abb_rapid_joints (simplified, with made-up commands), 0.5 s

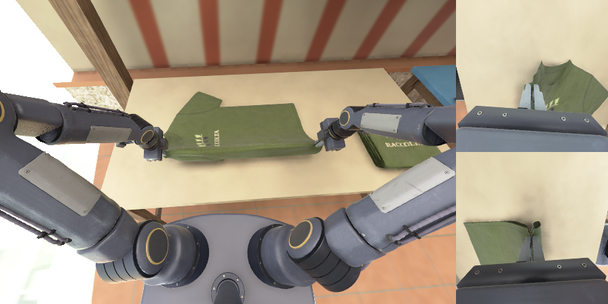R joints 34 24 14 108 -33 31 -93, 457 -367 114, 25 2 -97, -96 -7 -25, 3. L joints 8 20 1 125 -50 25 -52, 412 261 114, 25 2 -97, 97 6 25, 4. Torso joints 533. Base. Camera 41 0 731, 52 0 -86, 1 -100 0
T_ROB_R: MoveAbsJ [34.0,24.1,13.7,108.2,-33.1,31.2,-93.1], v10, fine, tool0;
T_ROB_R: g_MoveTo 3.3;
T_ROB_L: MoveAbsJ [7.5,20.1,0.6,124.8,-49.6,25.1,-52.0], v10, fine, tool0;
T_ROB_L: g_MoveTo 3.9;
Set_torso [532.9];
Set_base [0.0,0.0,0.0];

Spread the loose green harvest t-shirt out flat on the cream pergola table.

T_ROB_R: MoveAbsJ [36.7,23.7,10.1,116.9,-37.1,19.0,-92.4], v100, fine, tool0;
T_ROB_R: g_MoveTo 0.0;
T_ROB_L: MoveAbsJ [-4.5,22.9,-16.8,134.3,-79.8,11.1,-21.8], v150, fine, tool0;
T_ROB_L: g_MoveTo 0.0;
